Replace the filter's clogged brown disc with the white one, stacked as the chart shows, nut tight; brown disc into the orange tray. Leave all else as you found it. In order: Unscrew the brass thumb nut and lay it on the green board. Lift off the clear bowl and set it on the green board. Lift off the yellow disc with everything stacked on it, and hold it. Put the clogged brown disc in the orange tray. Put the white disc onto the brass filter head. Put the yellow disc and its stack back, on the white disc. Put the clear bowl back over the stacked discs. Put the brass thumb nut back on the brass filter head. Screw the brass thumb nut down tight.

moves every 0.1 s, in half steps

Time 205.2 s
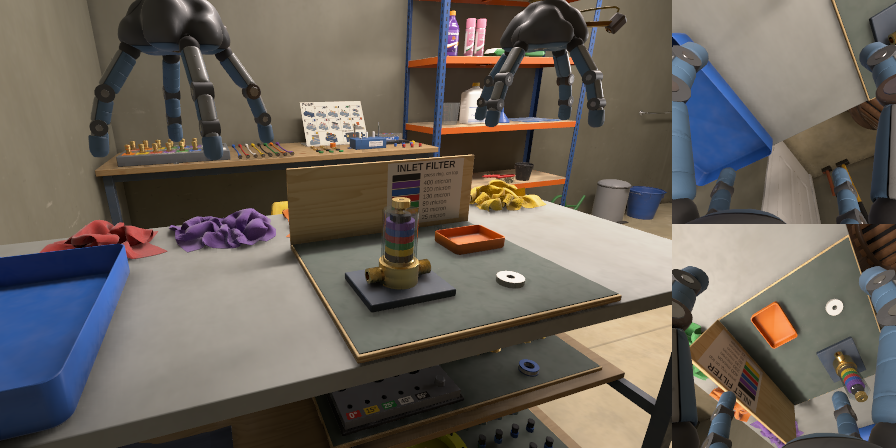C519 R594511431500600500415500447195t500390679i609500679m500609679r391500679e697452421 L454514385500600500585500553195t500610679i610500679m500390679r390500679e556454361

R499498496 L499498496i499500500m500501500r501500500
R493500493500502500500t500506500i494500500m500494500r506500500 L501500494500504500500t500494500i494500500m500506500r506500500
R484502488500506500500t500512500i489500500m500489500r511500500 L502502490500508500500t500488500i488500500m500512500r512500500
R473504484502510500500t500511500i489500500m500489500r511500500 L503504483500514500500t500489500i489500500m500512500r512500500
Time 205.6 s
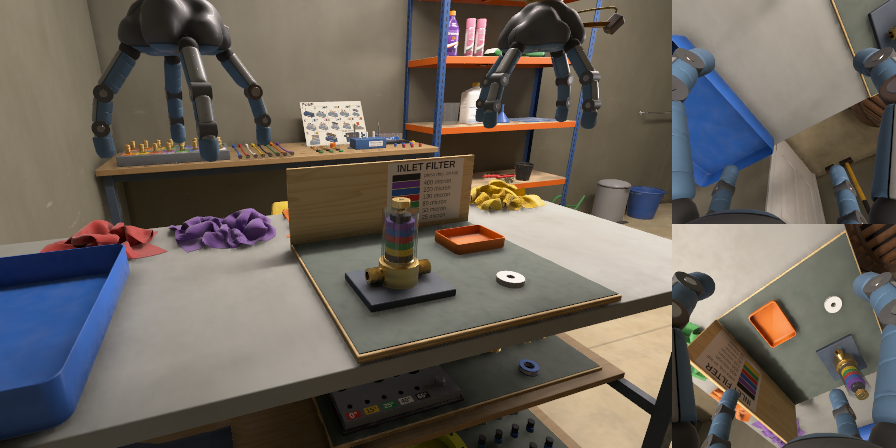C519 R591512430500600500413500450181t500400679i601500679m500601679r399500679e695453421 L455514384500600500587500549181t500601679i600500679m500400679r400500679e556454361

R460506478502514500500t500508500i489500500m500489500r511500500 L507506479502518500500t500491500i489500500m500511500r511500500
R449508469500516500500t500506500i489500500m500489500r511500500 L508508472502522500500t500494500i489500500m500511500r511500500
R442510466500516500500t500505500i489500500m500489500r511500500e439506511 L509510468500522500500t500495500i489500500m500511500r511500500
R438512465500516500500t500506500i489500500m500489500r511500500e437502512 L511510464498522498500t500494500i489500500m500511500r511500500
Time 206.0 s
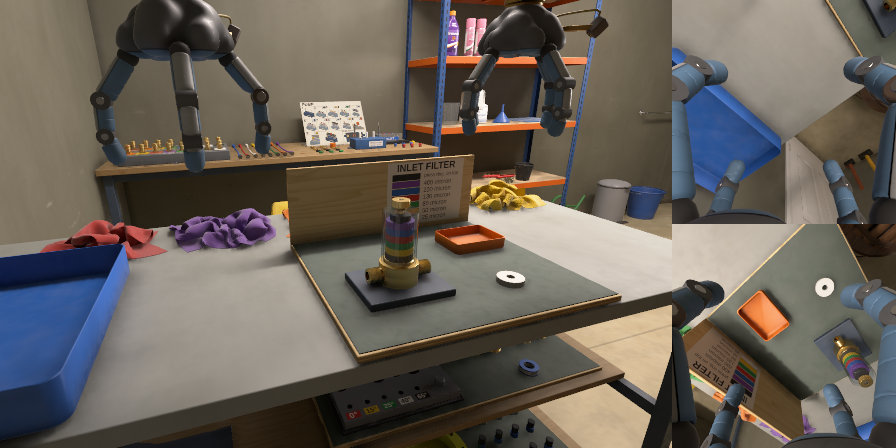C519 R580514424500600500408500461160t500408679i587500679m500587679r413500679e685454423 L457516378500600500594500534159t500592679i587500679m500413679r413500679e559456361

R438512465500516502500t500507500i489500500m500489500r511500500e433506510 L512512460498522498500t500493500i489500500m500511500r511500500e508512499
R438512465500516502500t500508500i489500500m500489500r511500500e432510506 L514514457500522500500t500492500i489500500m500511500r511500500
R436508465500516502500t500508500i489500500m500489500r511500500 L514508459500522500500t500492500i489500500m500511500r511500500
R438512463500516500500t500509500i489500500m500489500r511500500 L514514457500522500500t500491500i488500500m500512500r512500500
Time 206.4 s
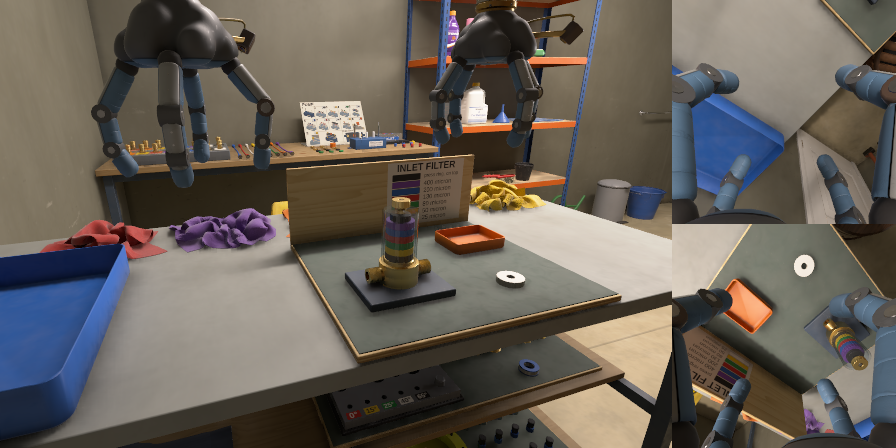C519 R567517418500600500404500472140t500416679i576500679m500576679r424500679e671455425 L459519370500600500598500519139t500583679i575500679m500425679r425500679e563459361

R438512463500516500500t500509500i489500500m500489500r511500500 L512512460500522500500t500491500i488500500m500512500r512500500
R436512463500516502500t500509500i488500500m500488500r512500500e433506498 L511512464498522498500t500491500i488500500m500512500r512500500
R436512465500518502500t500509500i488500500m500488500r512500500 L509510466498522498500t500491500i488500500m500512500r512500500
R438512465500516500500t500510500i488500500m500488500r512500500 L510508470500522500500t500489500i488500500m500512500r512500500
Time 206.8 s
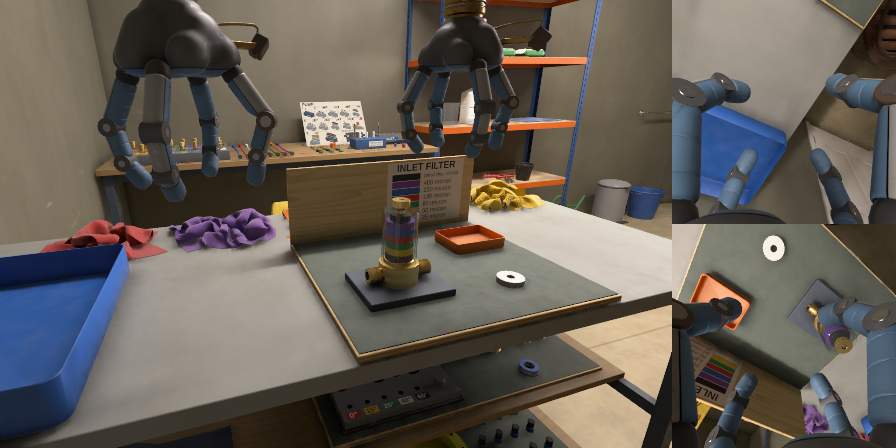C519 R551520410500600500401500486111t500430679i560500679m500560679r440500679e656456425 L462522362500600500600500499110t500570679i559500679m500441679r441500679e566462361

R440512465500516500500t500511500i487500500m500487500r513500500 L510506472500522500500t500488500i488500500m500512500r512500500
R442510466502516502500t500512500i487500500m500487500r513500500 L508506474500522500500t500488500i487500500m500512500r512500500e504504499
R447510470502516502500t500512500i487500500m500487500r513500500 L507506477500522500500t500487500i494500500m500506500r506500500
R456508474500516502500t500513500i487500500m500487500r513500500e452506489 L505504481500522500500t500487500i495500500m500505500r505500500
